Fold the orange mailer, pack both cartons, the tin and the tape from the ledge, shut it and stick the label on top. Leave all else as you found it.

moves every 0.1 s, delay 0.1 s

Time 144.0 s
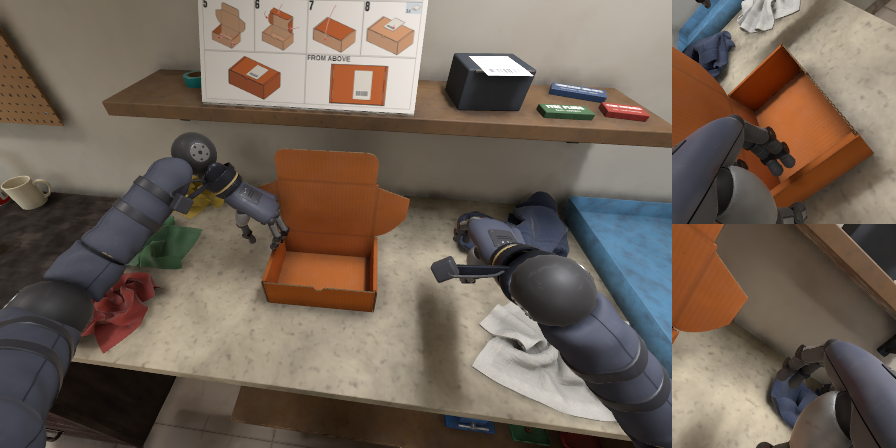C543 R559600335504594534512466593062t515508624i524585625m507585625r490541566l479539559e609610258 L461615359494600504401493513034t515477624i523429625m506429625r490459567l479461559e402592301 E508544

R500476500e500479503 L500477500e500479500
R500480500e500480500 L500480500e500480500
R500482500e500481498 L500482500e500481499
R500486500e501481495 L500485500e500482498
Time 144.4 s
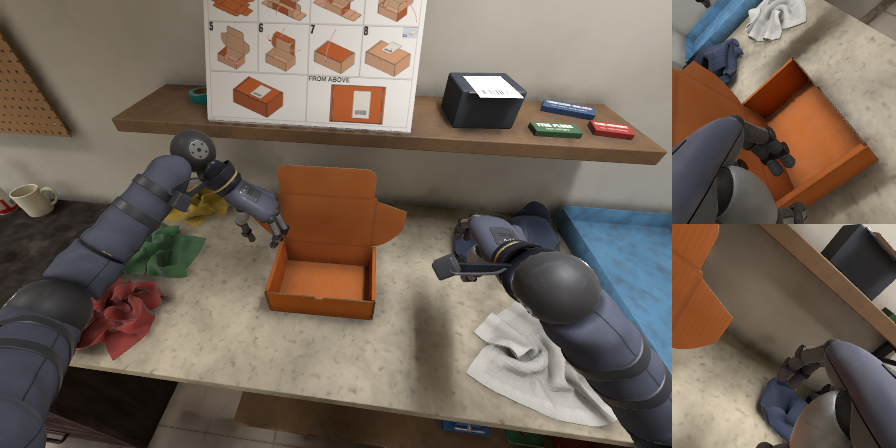C543 R559599335504594534512466593062t515508624i524585625m507585625r490541566l479539559e609610259 L461614359494600504401493513034t515477624i523429625m506429625r490459567l479461559e402591301 E508544

R500493500e501489495 Le500489498
hold
hold
hold
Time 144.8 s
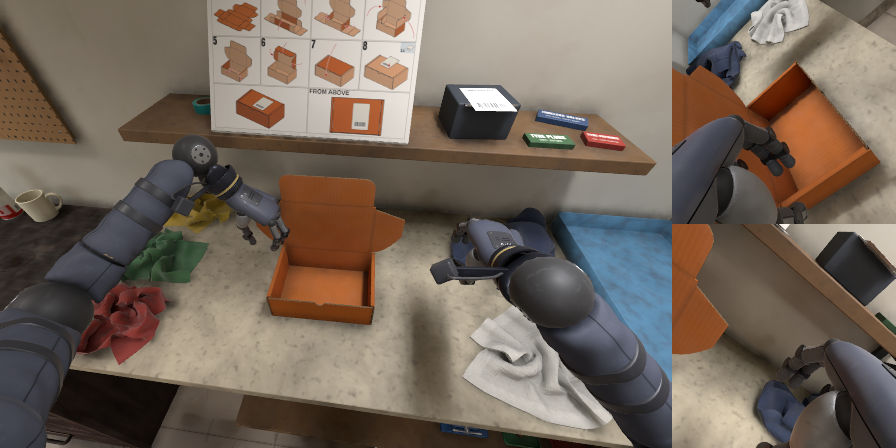C543 R559601335504594534512466593062t515508624i524585625m507585625r490541566l479539559e609609257 L461616359494600504401493513034t515477624i523429625m506429625r490459567l479461559e402591301 E508544

hold
hold
E500503
E500505
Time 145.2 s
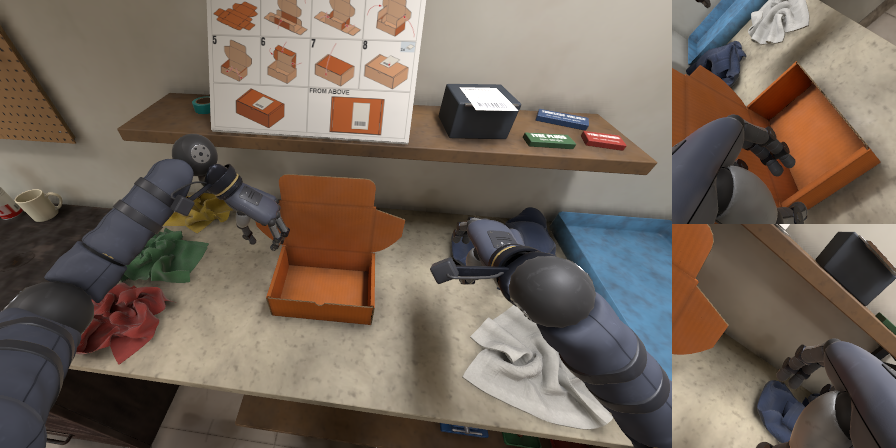C543 R559601335504594534512466593062t515508624i524585625m507585625r490541566l479539559e609609258 L461616359494600504401493513034t515477624i523429625m506429625r490459567l479461559e402591301 E508544

R500500500
hold
hold
hold
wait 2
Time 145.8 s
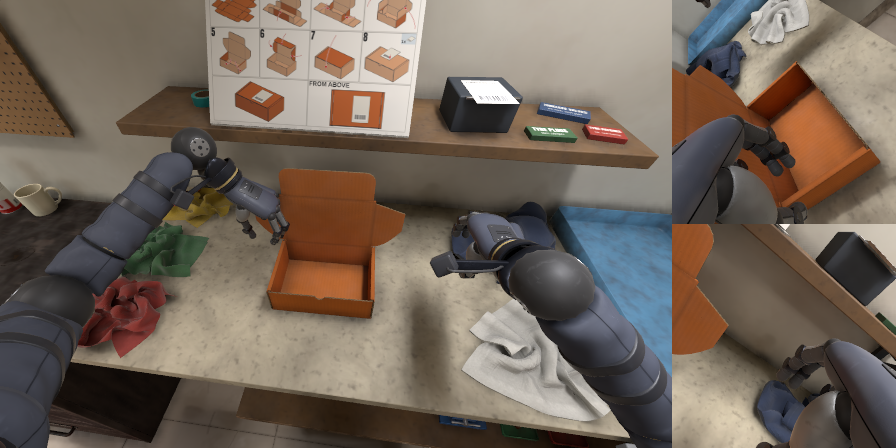C544 R559601335504594534512466593062t515508624i524585625m507585625r490541566l479539559e609609258 L461616360494600504401493513034t515477624i523429625m506429625r490459567l479461559e402590301 E508545

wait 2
Lt500503501i500496501m500502499
Lt499512502i498486502m499515490
Lt500524501i496476501m499522474
Lt500528498i495473498m500523460
Lt501522497i494481497m501511466
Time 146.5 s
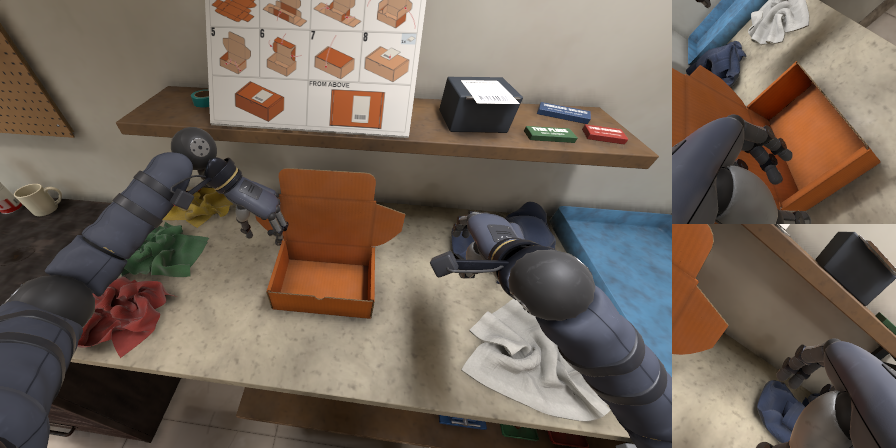C544 R559601335504594534512466593062t515508624i524585625m507585625r490541566l479539559e609609258 L461616360494600504401493513046t515490626i522414627m505445613r490459567l479461559e402590301 E508545

Lt500512497m501504481
Lm501502493
Li499498499m500500495
Lt500501500
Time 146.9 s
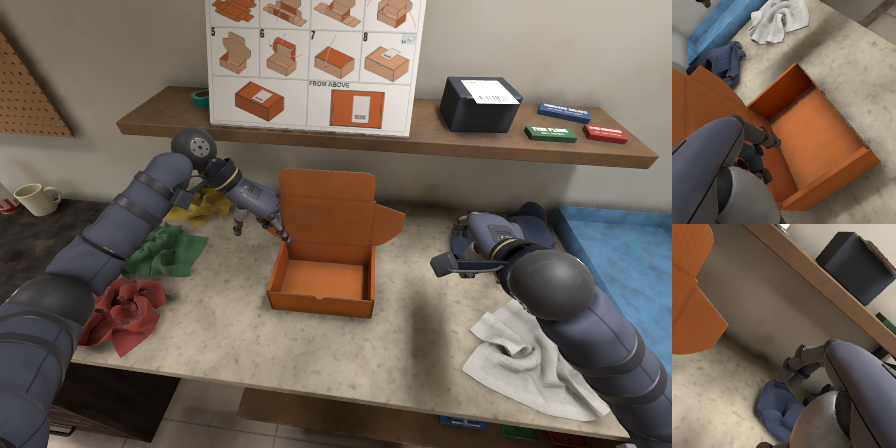C544 R559601335504594534512466593062t515508624i524585625m507585625r490541566l479539559e609609258 L461616360494600504401493513070t515511623i516397625m506457578r490459567l479461559e402590301 E508545

hold
Lm500500499
hold
L499499500t500497501i500503501
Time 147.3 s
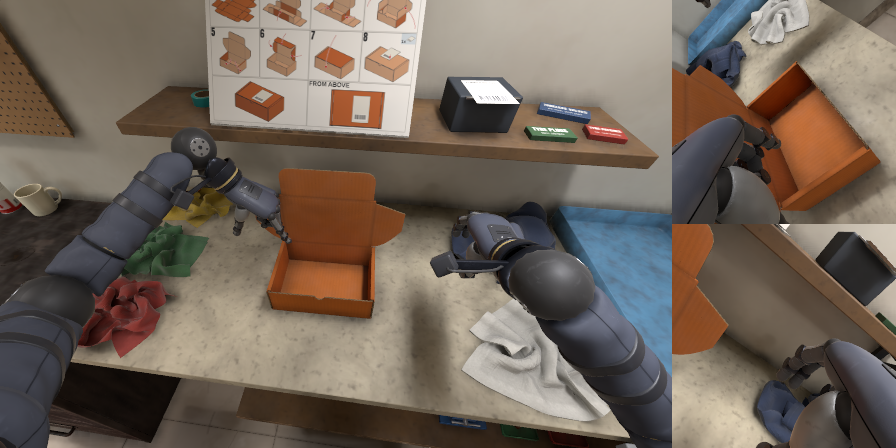C544 R559601335504594534512466593062t515508624i524585625m507585625r490541566l479539559e609609258 L461616360494600504401493513071t515513623i515398625m506456575r490459567l479461559e402590301 E508545

L494492502499495497500t500489502i500510501
L487483505498488494500t500489501i500504500
L480474507496481492500t500494500i500502499
L475468509495477490500t500497499i500502499
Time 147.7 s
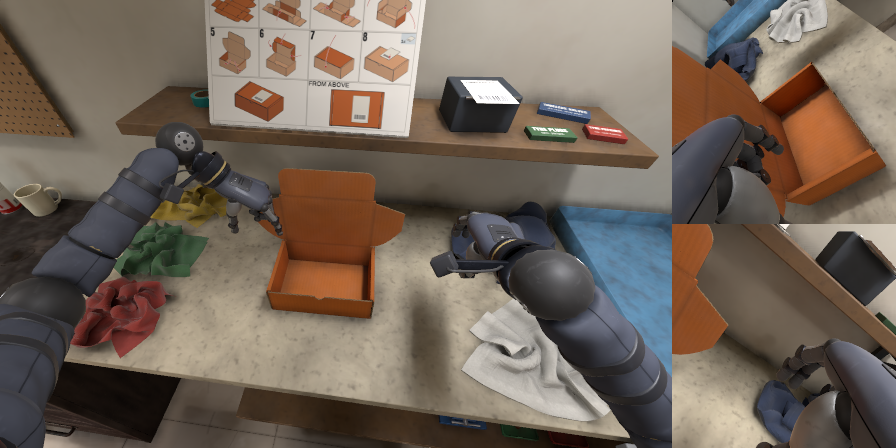C544 R559601335504594534512466593062t515508624i524585625m507585625r490541566l479539559e609609258 L458611361499600501400499500056t515502625i515405626m506456574r490459567l479461559e400590300 E508545

L471464511495474488500t500497501i500504501r500500499
L469462512495472487500t500484501i500516501m500500498r500500497l500500499
L469461511494471486500t500499500i500501500m500501500r500500499l500500501
L470461511494471486500m500500501
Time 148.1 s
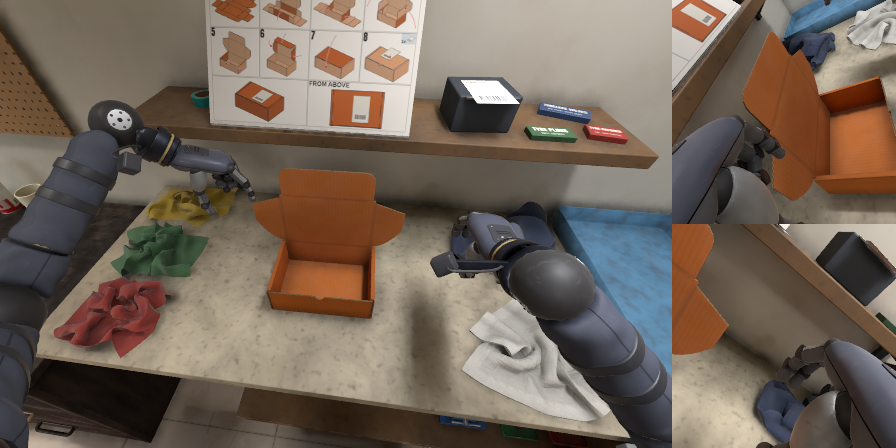C544 R559601335504594534512466593062t515508624i524585625m507585625r490541566l479539559e609609258 L445594366519598497410516460042t515493625i515415626m506456573r490459565l478461559e392586294 E508545

L470461511494472487500m500500501r500500501
L470461510494472487500
L469461510495471487500
L470461510495471487500
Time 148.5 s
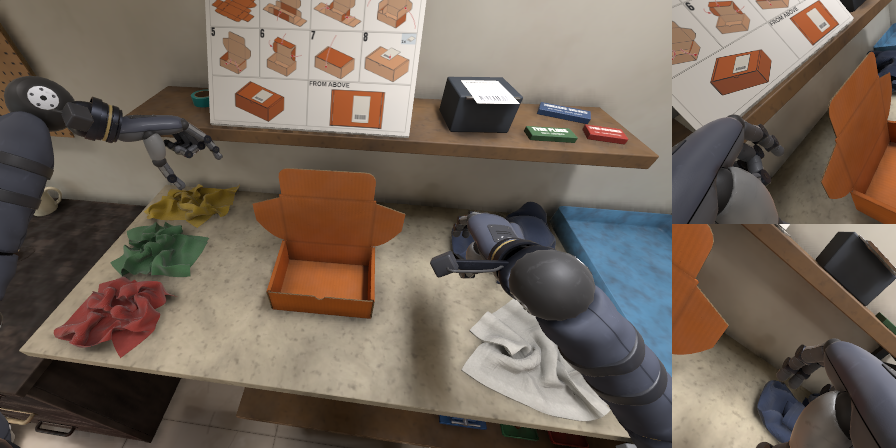C544 R559601335504594534512466593062t515508624i524585625m507585625r490541566l479539559e609609258 L433577371539592501441526424052t515499624i515408625m506456574r490459566l478461560e385582289 E508545

L471462511494472487500
L472464514494472487500
L478468525493471487500
L485475537493471488500
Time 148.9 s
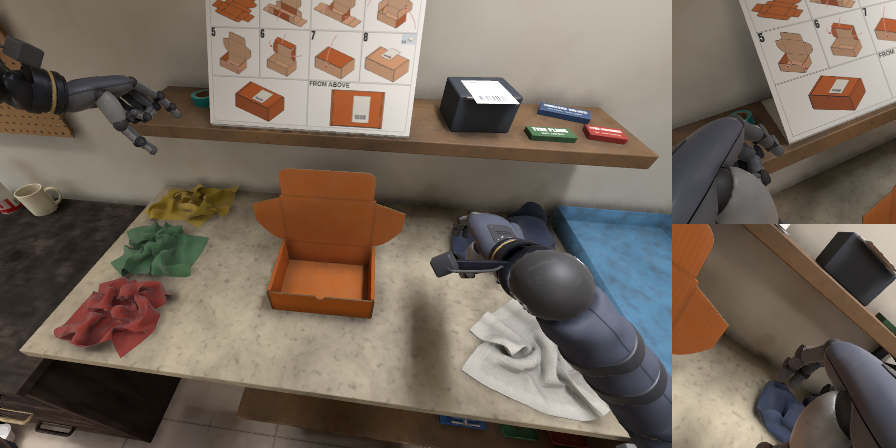C544 R559601335504594534512466593062t515508624i524585625m507585625r490541566l479539559e609609258 L420560377554583514485526405052t515499624i515408625m506456574r490459566l478461560e380576285 E508545

L495484551493473489500
L503491562492475490500
L508496563492478491500
L509499558494481493500
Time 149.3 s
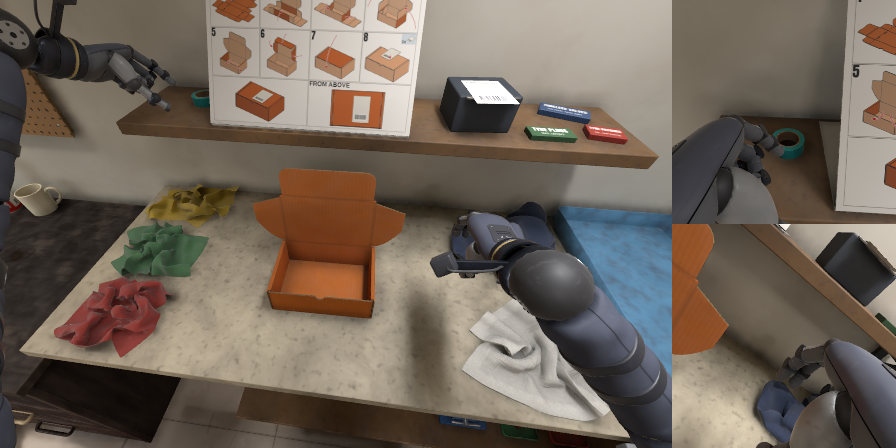C544 R559601335504594534512466593062t515508624i524585625m507585625r490541566l479539559e609609258 L418552401560576527527514405052t515499624i515408625m506456574r490459566l478461560e388570298 E508545

L508500549495483494500
L507500541496486495500
L506500532497489497500
L506501525497492498500
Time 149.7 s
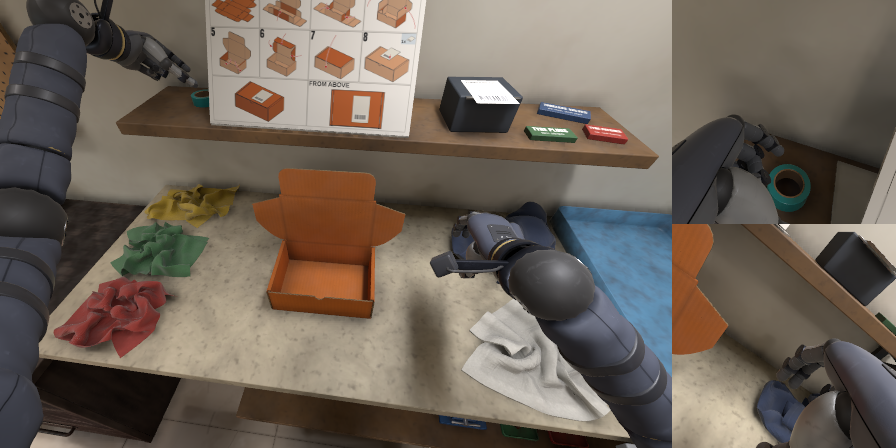C544 R559601335504594534512466593062t515508624i524585625m507585625r490541566l479539559e609609258 L421552422560572535549503413052t515499624i515408625m506456574r490459566l478461560e404562313 E508545

L504501516499495499500
hold
L500500500500499500500
hold
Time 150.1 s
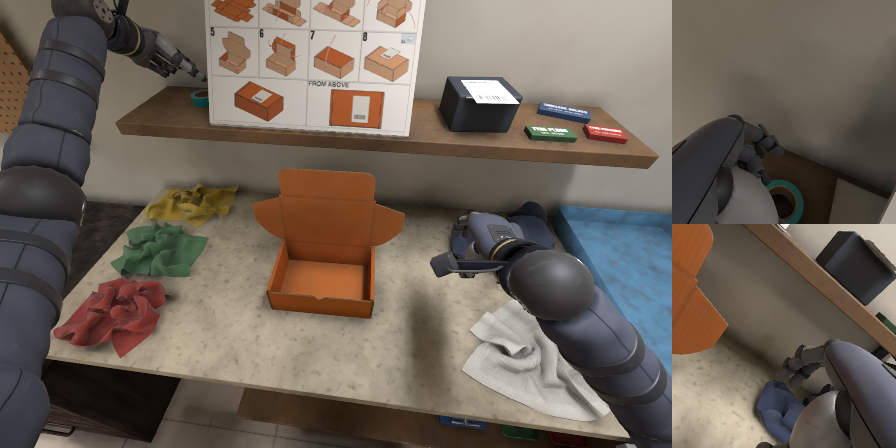C544 R559601335504594534512466593062t515508624i524585625m507585625r490541566l479539559e609609258 L422552427558572538554500416052t515499624i515408625m506456574r490459566l478461560e410557317 E508545

Lt500498500i500502500
L500510502t500496500i500504500m500500499l501500499
L498522505t500498500i500501500m501500500
L496528505m501500500
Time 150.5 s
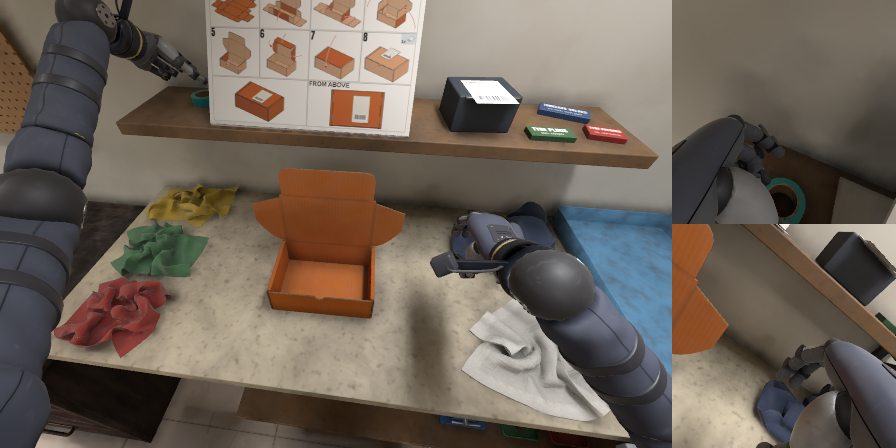C544 R559601335504594534512466593062t515508624i524585625m507585625r490541566l479539559e609609258 L421555428558572538554500416048t515497624i515411625m506456574r490459566l479461560e410557317 E508545

L497526504m500500501
L498521502m499500500
L500515500
L501508499
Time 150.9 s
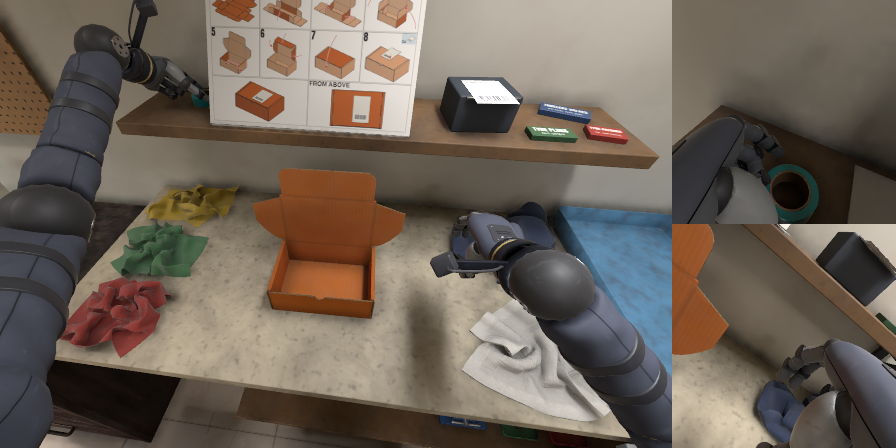C544 R559601335504594534512466593062t515508624i524585625m507585625r490541566l479539559e609609258 L421566429558572538554500416049t515497624i515410625m506456574r490459566l479461559e410563316 E508545

L500503500
L500500500
Lt500498500i500502500
Lt500495500i500505500
hold
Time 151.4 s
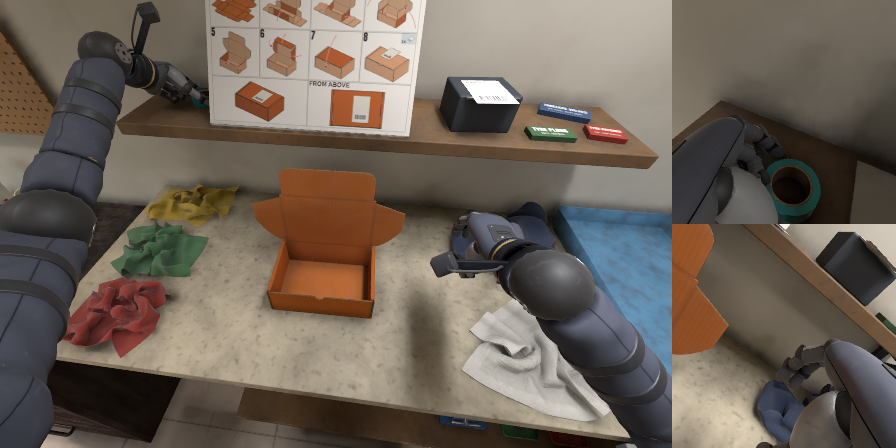C544 R559601335504594534512466593062t515508624i524585625m507585625r490541566l479539559e609609258 L421567429558572538554500416048t515496624i515410625m506456574r490459566l479461559e410564316 E508545

Lt500495500i500505500
Lt500496500i500505500
Lt500496500i500505500
Lt500496500i500505500
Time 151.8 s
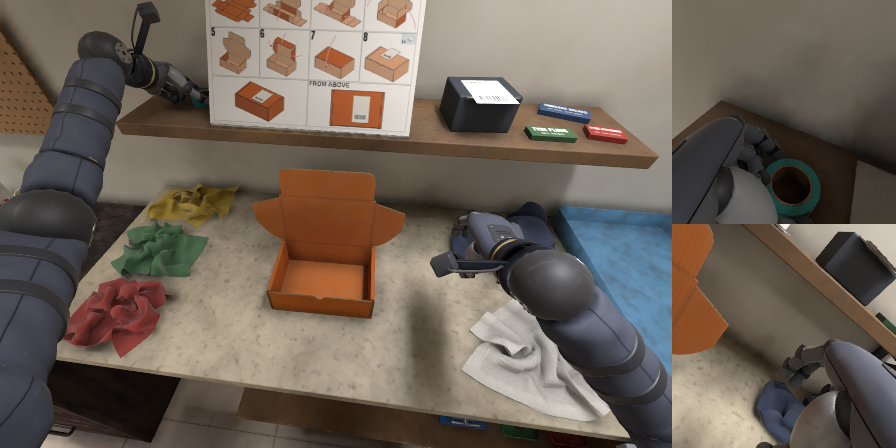C544 R559601335504594534512466593062t515508624i524585625m507585625r490541566l479539559e609609258 L421567429558572538554500416038t515490624i515418625m506456574r490459566l479461559e410564316 E508545

Li500505500
Lt499500500i500501500
Lt500495500i500505500m500500499r500500499
Lt501490499i501509499m500500497r500500497l500500497
Lt501488499i501511499
L500499500t501487499i501512499m501500497r500500497
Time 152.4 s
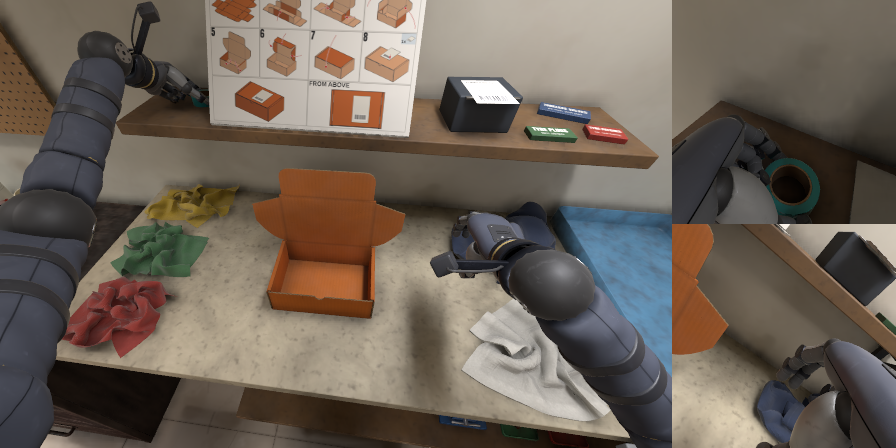C544 R559601335504594534512466593062t515508624i524585625m507585625r490541566l479539559e609609258 L421567429558572538554500416034t515488624i515421626m506456572r490460564l479461558e410564316 E508545

L500492500i501513498m501500497r500500497l501499498
L500483500m500500497l501499498
L500478499m500500497r500500497l501499498
L500477499m500500497l500500498
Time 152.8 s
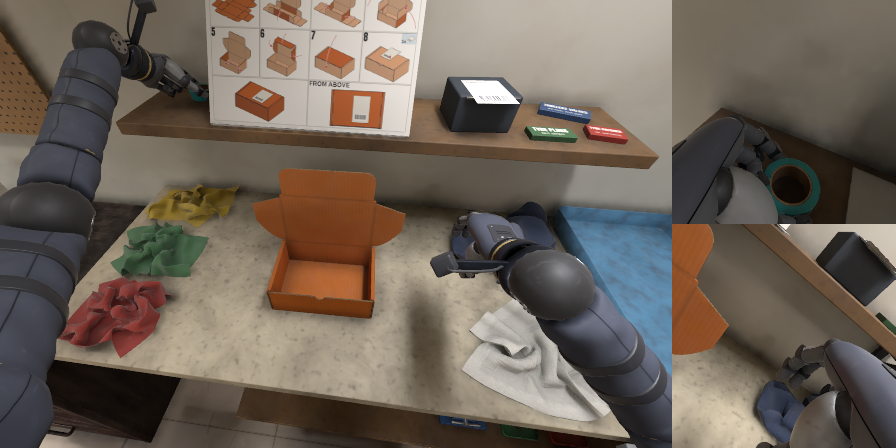C544 R559601335504594534512466593062t515508624i524585625m507585625r490541566l479539559e609609258 L421562429558572538554500416034t515488625i516422625m506456568r490460561l479460555e410562316 E508545

L500484500m500500497r500499497l500500498
hold
Li501512499m500500497r500499498l500499498
hold
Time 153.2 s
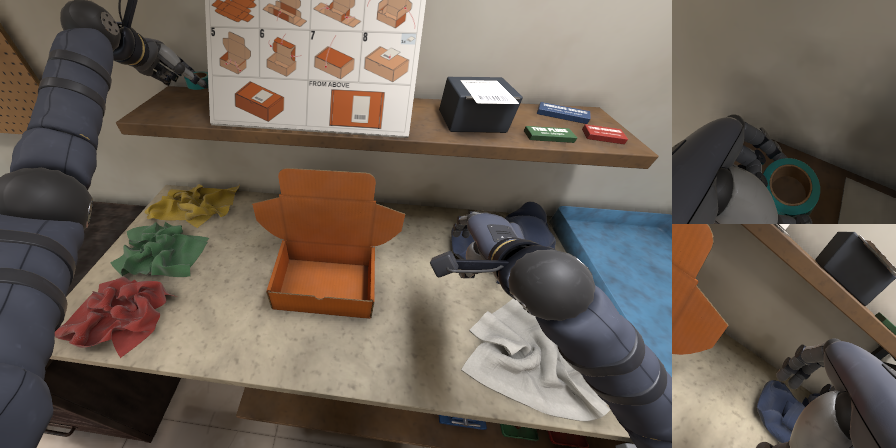C544 R559601335504594534512466593062t515508624i524585625m507585625r490541566l479539559e609609258 L420557429558572538554500416034t515488625i516422625m506456565r490459558l479460553e411558318 E508545

hold
Rt500498501i499502501m500497500 Lm500499499r499499499l500499499
Rt500493501i497509501m499481492
Rt500486500i494515500m498465475
Rt500484498i494516498m500465458
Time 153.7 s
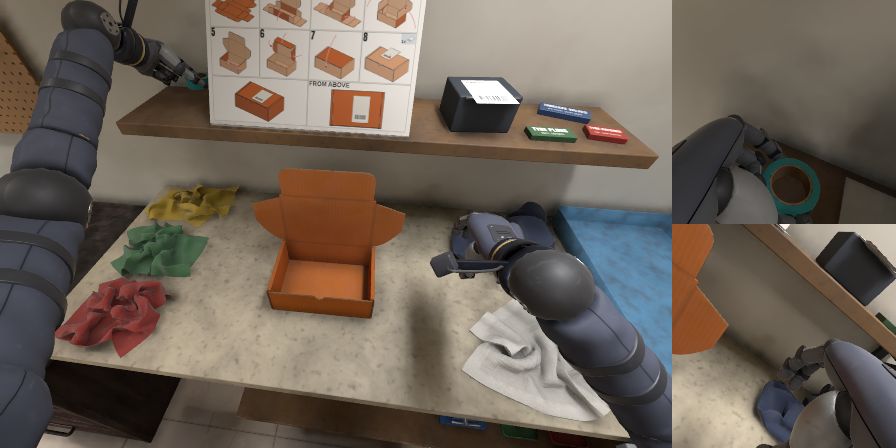C544 R559601335504594534512466593063t515505625i523589626m506578623r490541566l479539559e609609258 L421557429558572538554500416034t515487625i516421626m506455563r490458556l478458551e411558317 E508545

Rt500487498i495510498m503480465
Rm501496479
Rm500499491
Ri499500500m500499495
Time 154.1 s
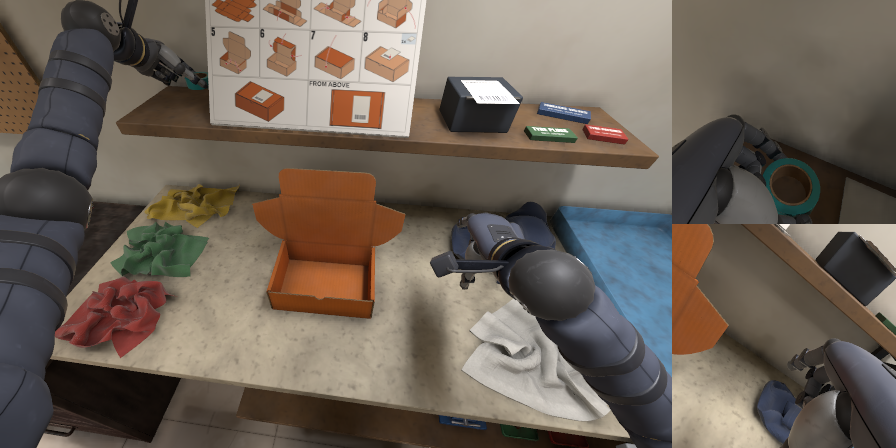C544 R559601335504594534512466593072t515488623i516605624m506544579r490541566l479539559e609609258 L421557429558572538554500416034t515487625i516421626m506455563r490458556l478458551e411558317 E508545

Rt500502501i499498501 L500499498
Rt500511502i500490502 L498498488500502500500
Rt500512501i500489501 L496498473500505500500e474516485
Rt500513500i500487500 L493496456500508500500
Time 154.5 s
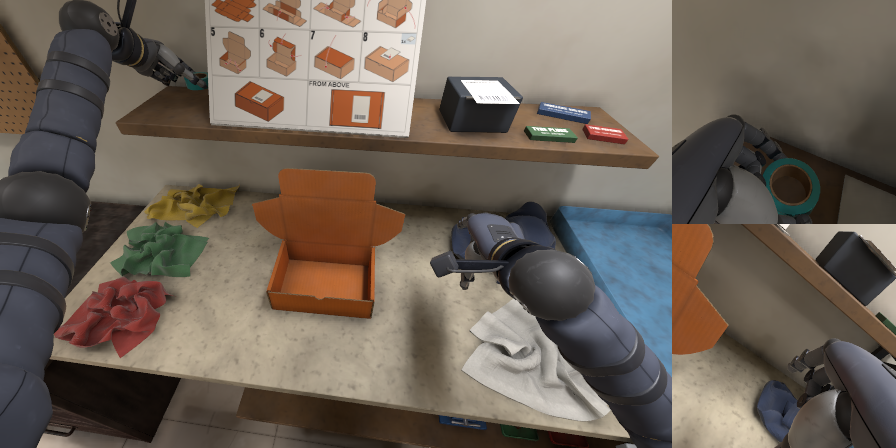C544 R559601335504594534512466593067t515491624i515601625m506543575r490541566l479539559e609609257 L420557427559572537553500415034t515487625i516421626m506455563r490458556l478458551e409559316 E508545

Rt500508500i500490500 L491495444500510500500
Ri500495500 L493496435500513499500
Rt500504498i500497500 L499500431500514499500
Rt500501500i500494500m500500499 L513510435500515500500
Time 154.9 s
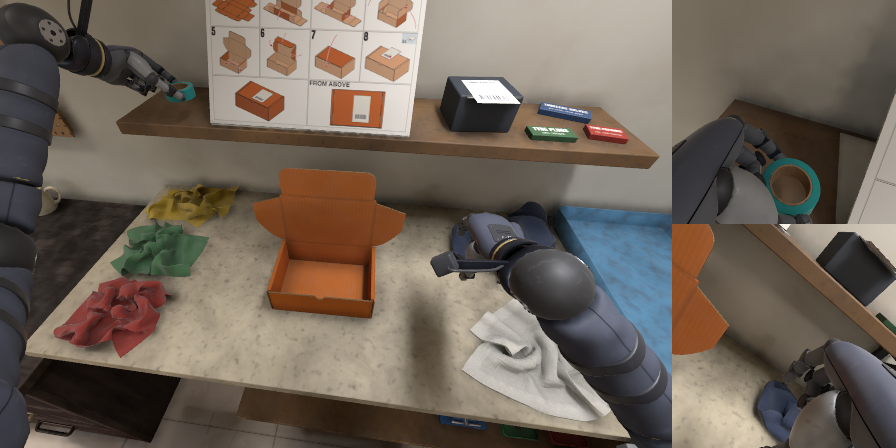C544 R559600335504594534512466593046t515504625i515587625m506543575r490541566l479539559e609609258 L418555404563572529541501409034t515487625i516421626m506455563r490458556l478458551e393569303 E508545

R502500499t500501500i500499500 L529523443499516500500e474517460
R510497496499500500500t500502500 L542534455499515500500
R519492493498499500500 L549540466499513500500
R528488489498498500500m500500501 L553542472499513499500
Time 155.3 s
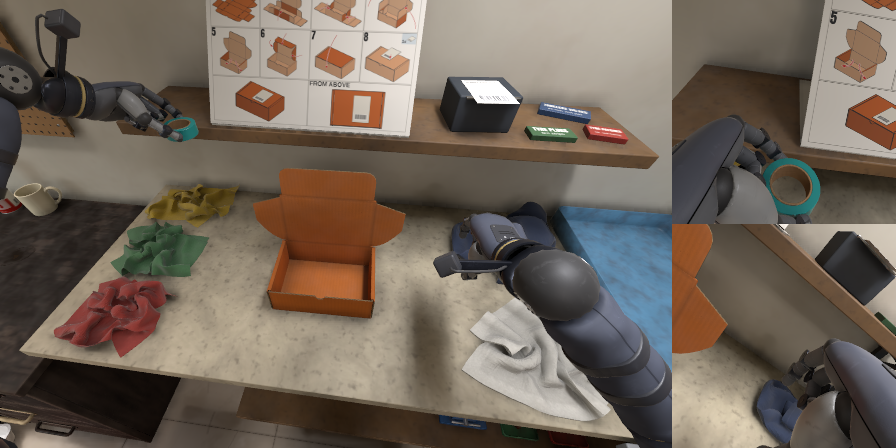C544 R561600335504594534512466593043t515506624i515585625m506543574r490541566l479539559e611608257 L429565379567572515521501402034t515487625i516421626m506455563r490458556l478458551e381578285 E508545

R534486486498497500500 L553543474499512499500
R536484484497497500500 L553543474500511500500
R537483483496498500500 L553543473500511500500
R537484483496498500500 L553544474500512500500
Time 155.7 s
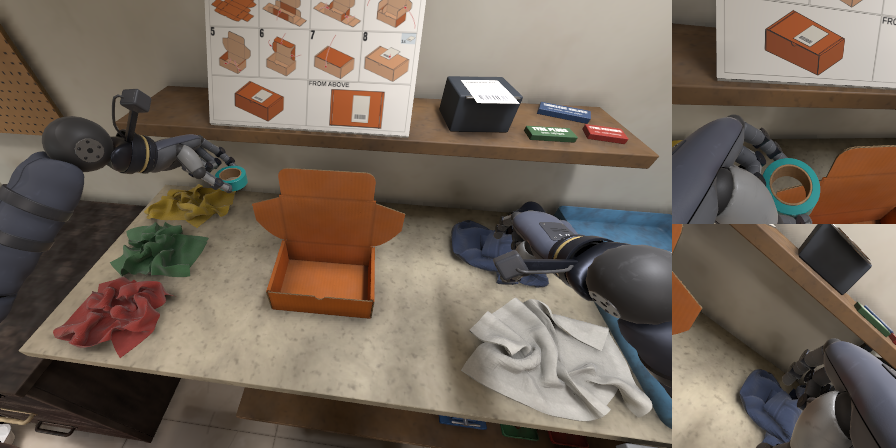C544 R575594329503595530509470595041t515508624i515585625m506543575r490541566l479539559e622600247 L452584366569572502503500400034t515487625i516421626m506455563r490458556l478458551e382588280 E508545

R538484484497497500500 L553544475500512500500
R538484484497497500500 L554543478500513500500
R538483483497497500500 L555543481500515500500
R538483484497497500500 L555544486500518500500
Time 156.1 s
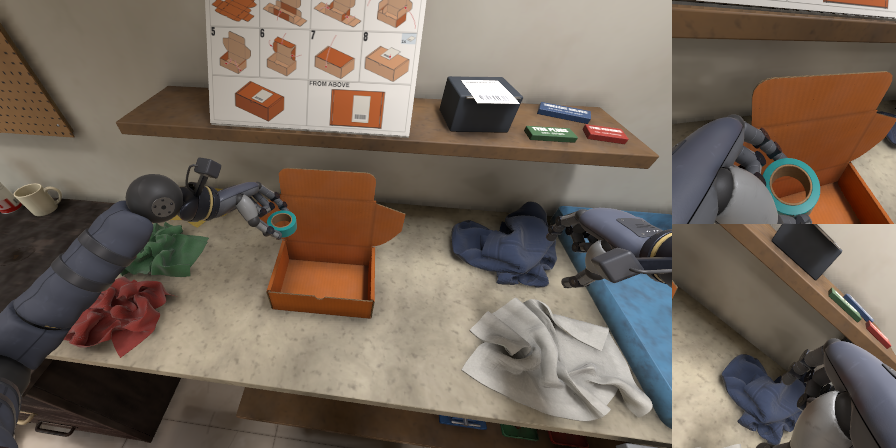C544 R591587321502597525505475597041t515508624i515585625m506543575r490541566l479539559e632589232 L476603355568572489484500401034t515487625i516421626m506455563r490458556l478458551e390600279 E508545

R538484484496498500500 L555545491500520500500
R536485485496498500500 L548548496500518500500
R534485486497498500500 L536551498500514500500
R530486487498498500500 L520550499500508500500
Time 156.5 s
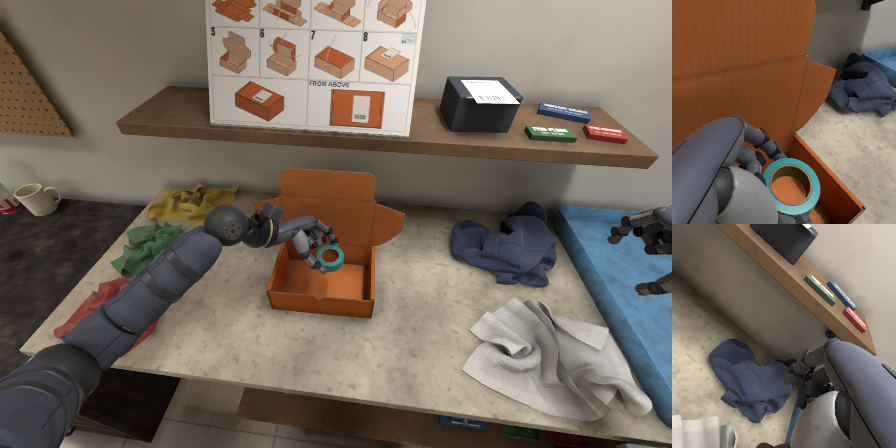C544 R608579314500598520501480598041t515508624i515585625m506543575r490541566l479539559e632587223 L500624349563572470457500410034t515487625i516421626m506455563r490458556l478458551e406610285 E508545

R526488487498498500500 L508547499500503500500
R521489490498499500500 L501541500
R519491492498499500500 L500535500
R512495495 L499526501
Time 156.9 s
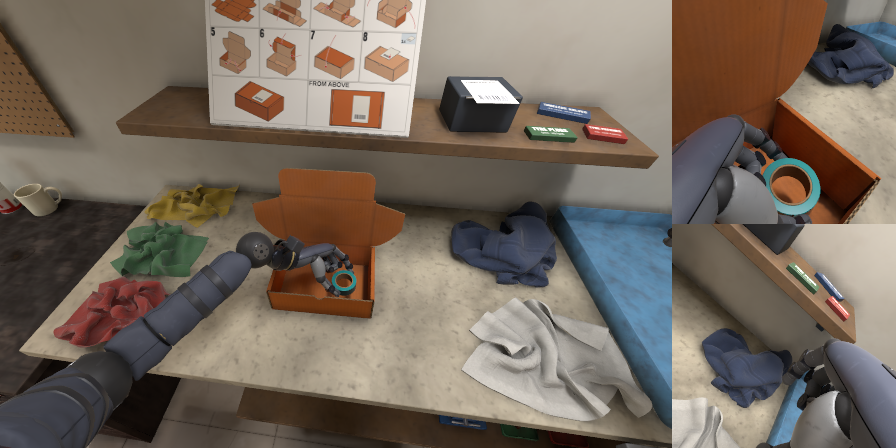C544 R620574309499598518498482598041t515508624i515585625m506543575r490541566l479539559e632587222 L505645349560572465450500414034t515487625i516421626m506455563r490458556l478458551e413616283 E508545

R504498498 L499519500t501489499i500510499r500499500
L499510500t501495500i500504500
Lt500501500i500499500r500501500
Lt500502500i501498500r500501500
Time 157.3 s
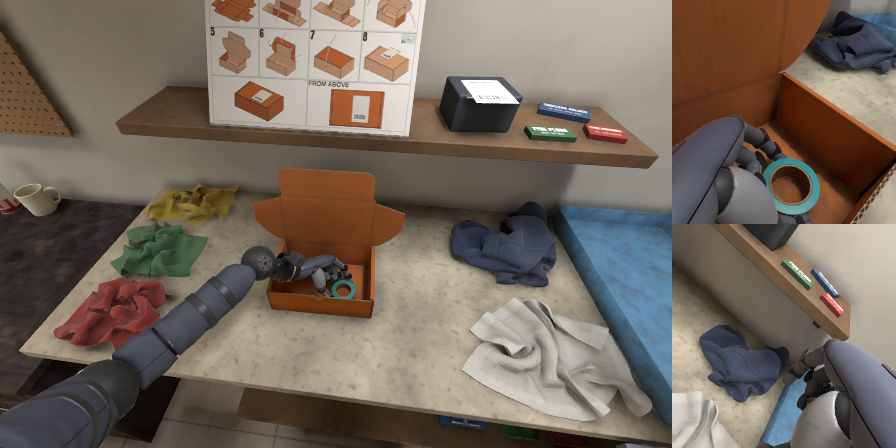C544 R623573307499599517497483599041t515508624i515585625m506543575r490541566l479539559e633587222 L505653349560572465450500413035t516488625i515421626m506455563r490457556l478458551e415618281 E508545

L500500500t500503500i501497500
Lt500504500i500497500
Lt500506500i500493500m500501504r500500503l500501503
R500500500 Lm500501506r500501503
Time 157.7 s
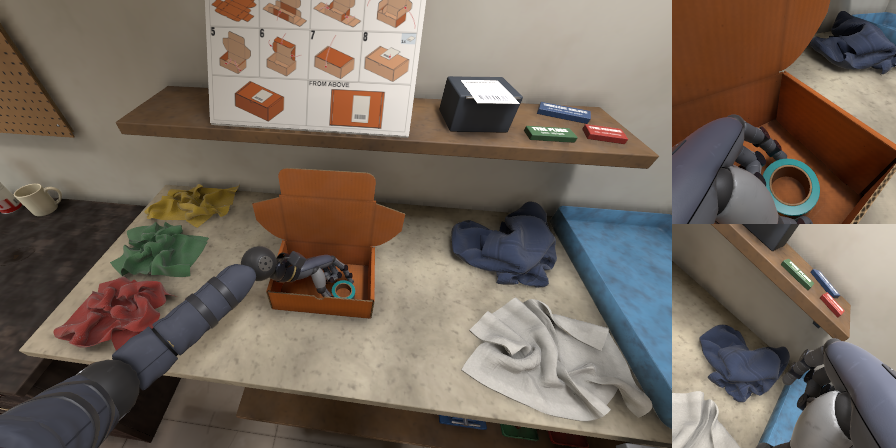C544 R623573307499599517497483599041t515508624i515585625m506543575r490541566l479539559e633587222 L505654349560572466450500413040t515491625i516418626m506455563r490458556l478458551e415618281 E508545

Li500496500m500500507r500501507l501502506
Lm500500506l500501503
L499499500m500500505l500500503
L499487500r500500502l500500502
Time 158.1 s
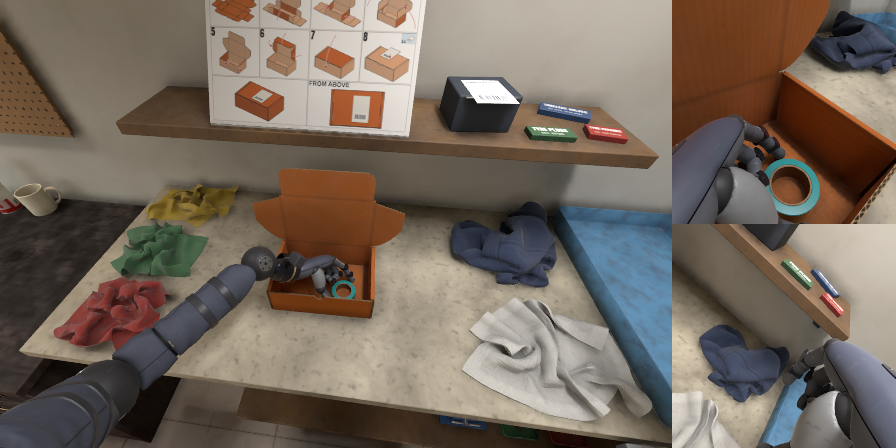C544 R623573307499599517497483599041t515508624i515585625m506543575r490541566l479539559e633587222 L505654349560572466450500413047t516496625i516412626m506456570r490459563l478460556e415618281 E508545

L500472500m500500502r500500502
L500458500
L500450499r500500501l501500501
L494452494
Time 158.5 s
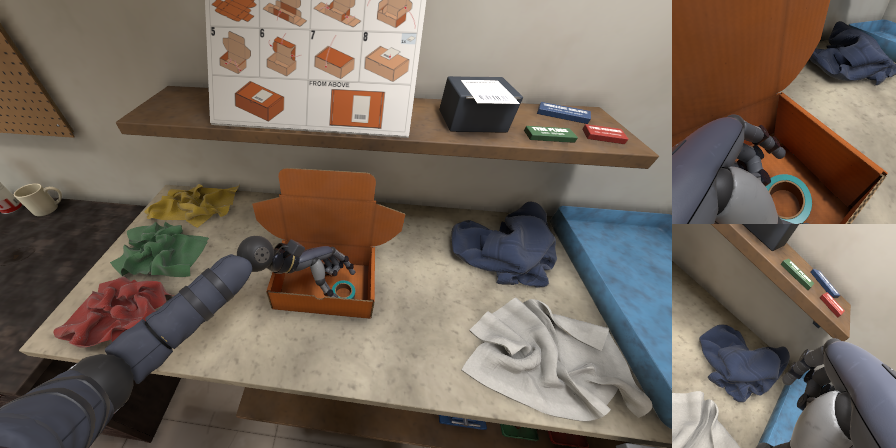C544 R623573307499599517497483599041t515508624i515585625m506543575r490541566l479539559e633587222 L505640349560572466450500413047t515496625i516412626m506456574r490459565l478460558e412614285 E508545

L486459488
L482469485l500501501
L482477484
L488487489
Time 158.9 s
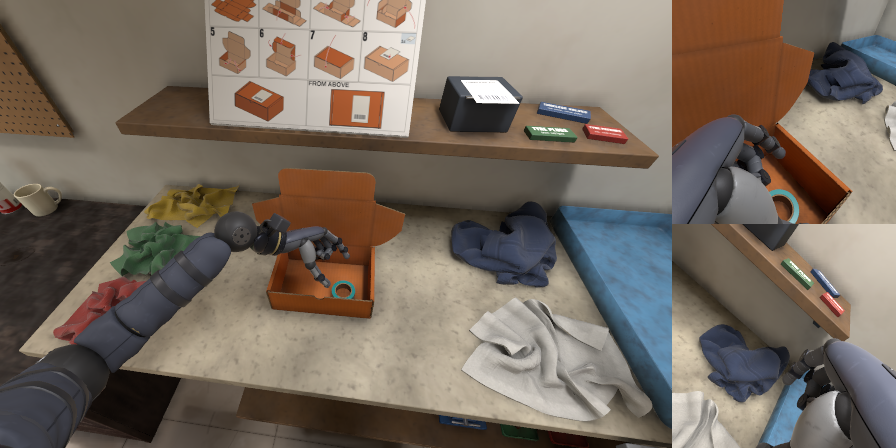C544 R623573307499599517497483599041t515508624i515585625m506543575r490541566l479539559e633587222 L500624345560572466451500413047t515496625i516412626m506456574r490459566l479460559e405610284 E508545

hold
L500499500
R501500500 L501500501
R500500500 L500500501
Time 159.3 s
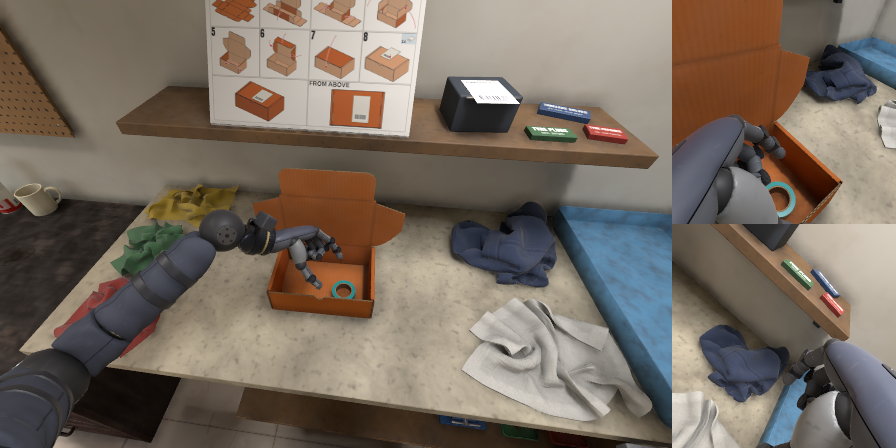C544 R623573307499599517497483599041t515508624i515585625m506543575r490541566l479539559e633587222 L497621342560572466450500413047t515496625i516412626m506456574r490459566l478461560e401608282 E508545

L499500500 B500500505
B500500516
B500500531
R498500501 B500500544
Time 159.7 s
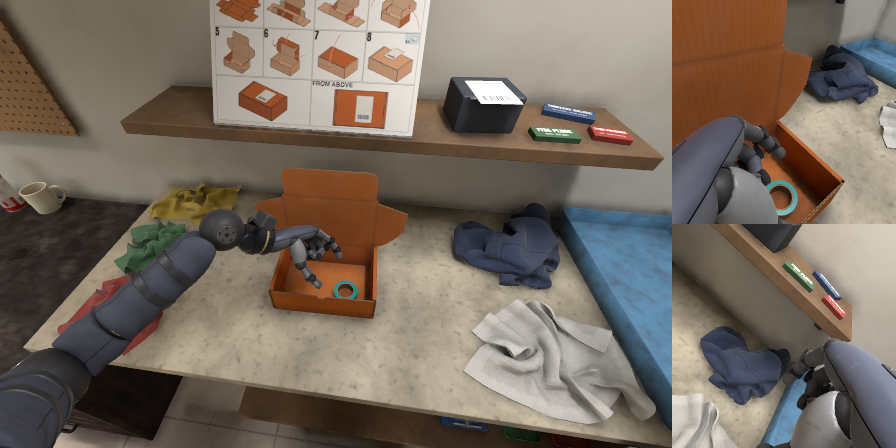C544 R623573307499599517497483599041t515508624i515585625m506543575r490541566l479539559e632587222 L497621342560572466450500413047t515496625i516412626m506456574r490459566l478461560e401608283 E508545

L498500500 B500500554
R498499501 L498500500 B500500562
B500500568
B500500572
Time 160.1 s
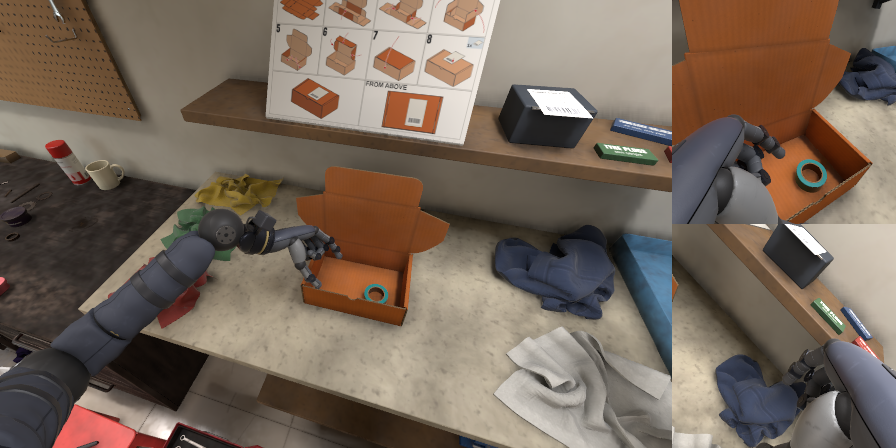C544 R623573307499599517497483599041t515508624i515585625m506543575r490541566l479539559e633587222 L497621342560572466450500413047t515496625i516412626m506456574r490459566l478461560e401608282 E508545

B500500573
L499500500 B500500571
B500500566
B500500560
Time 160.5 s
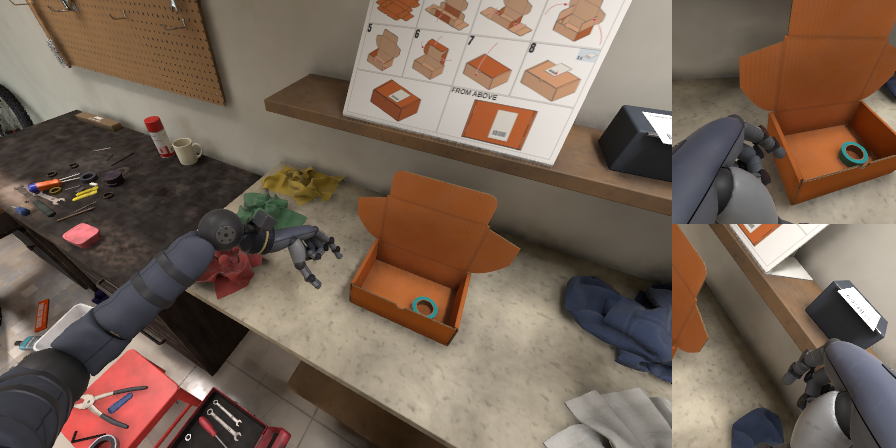C544 R623573307499599516497484599041t515508624i515585625m506543575r490541566l479539559e633586222 L497621342560572466450500413047t515496625i516412626m506456574r490459566l478461560e401608282 E508545

L501500499 B500500551
B500500540
B500500527
R501500499 B500500513
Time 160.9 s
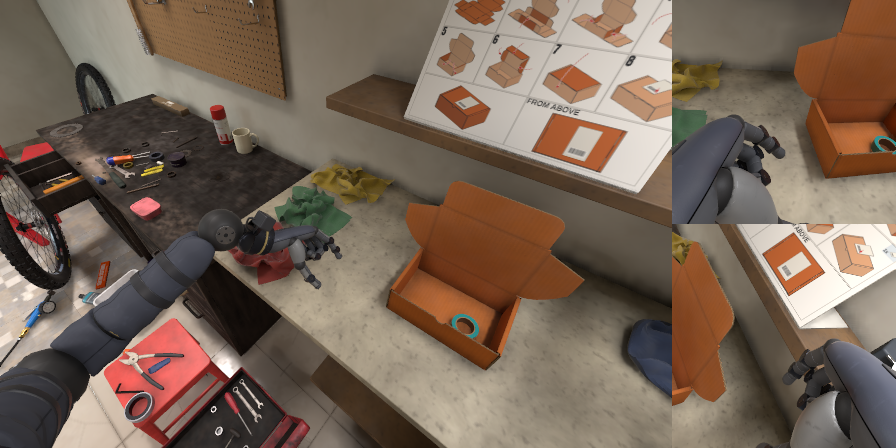C544 R623573307499599516497484599041t515508624i515585625m506543575r490541566l479539559e633586222 L497621342560572466450500413047t515496625i516412626m506456574r490459566l478461560e401608282 E508545

R502500498 L502499500
R502500498500500500500
hold
hold
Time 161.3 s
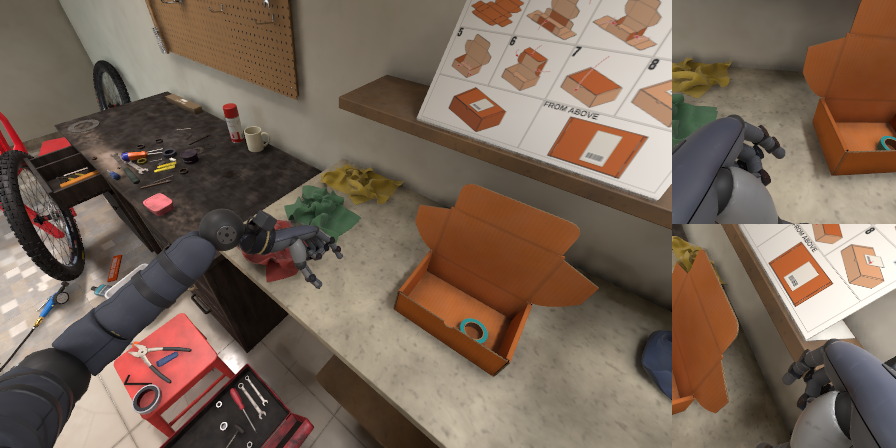C544 R623573307499599516497484599041t515508624i515585625m506543575r490541566l479539559e632587222 L497621342560572466450500413047t515496625i516412626m506456574r490459566l478461560e401608283 E508545

R499500501
hold
hold
hold
